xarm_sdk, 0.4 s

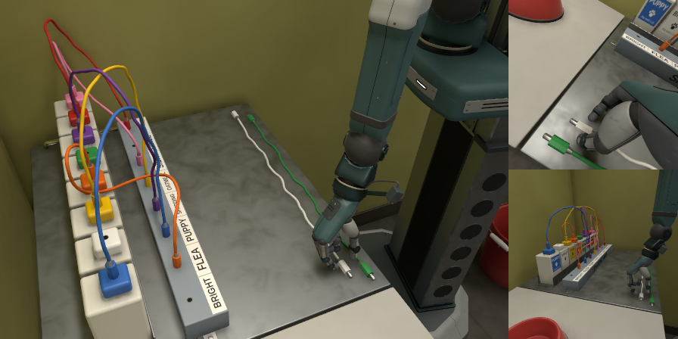R 362 332 28, -32 19 -93, 93 22 -28, 14, tips 15 26 125, 15 68 126, 6 43 74. Base. Camera 636 862 726, -13 -76 -64, -99 16 1
arm.set_servo_cartesian([362.2, 331.5, 27.7, -163.3, -14.6, 99.1])
arm.set_gripper_position(125)
arm.move_thumb(15.3, 26.3, 124.8)
arm.move_index(15.3, 67.7, 125.7)
arm.move_middle(6.4, 43.2, 73.9)
base.move(0.0, 0.0, 0.0)

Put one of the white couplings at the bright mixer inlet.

arm.set_servo_cartesian([361.8, 331.0, 16.7, -163.5, -14.8, 99.1])
arm.move_thumb(14.9, 26.4, 125.0)
arm.move_index(15.4, 68.3, 125.2)
arm.move_middle(6.4, 43.3, 74.2)
base.move(-0.2, 0.0, 0.0)
